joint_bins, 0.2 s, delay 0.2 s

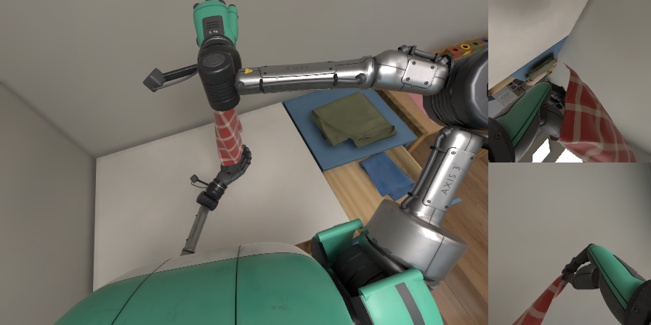R joints 144 40 -113 117 45 -79 93, 531 -120 1438, 73 -15 -67, 66 -13 74, 0, tips 15 43 124, 22 51 126, 8 51 125, -13 47 122, -28 49 109. L joints 19 -5 -29 56 141 -45 44, 521 -121 1029, 29 -48 83, -43 70 57, 39, tips 15 -20 124, 21 -74 125, 4 -74 125, -12 -75 122, -27 -77 109. Torso joints 382. Base. Camera 45 -63 1714, 51 -8 -86, -30 -95 -9

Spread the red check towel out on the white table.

128 128 128 128 128 128 128 1 128 128 128 128 128 128 128 128 128 128 128 128 128 128 128 128 128 128 128 128 128 128 103 128 128 128 128 128 128 128 128 128 128 128 128 128 128 128 128 128 128 128
